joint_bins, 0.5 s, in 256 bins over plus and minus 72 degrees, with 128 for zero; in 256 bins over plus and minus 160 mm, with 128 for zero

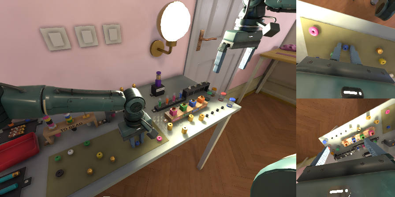R joints -23 126 27 82 -57 94 -171, 439 -445 1032, 0 0 -100, 0 100 0, 110. L joints 96 1 -106 88 96 -73 99, 405 -71 778, 1 -1 -100, -23 97 -1, 27. Torso joints 264. Base. Camera 113 -26 1208, 77 -24 -59, -30 -96 0

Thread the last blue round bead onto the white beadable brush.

128 128 128 128 128 128 128 255 128 128 128 128 128 128 128 0 128 128 128 128
